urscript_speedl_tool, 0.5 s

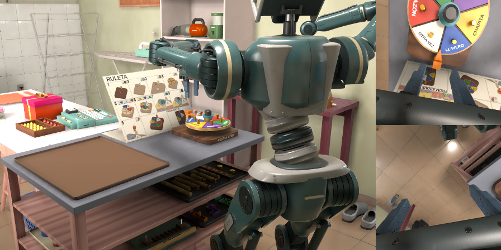R 474 280 1573, 0 100 0, -97 0 -26, 110. L 14 357 1708, 0 100 0, -71 0 -70, 45. Base. Camera 530, 0 28 96, 100 1 0

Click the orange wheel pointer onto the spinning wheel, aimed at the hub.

halt
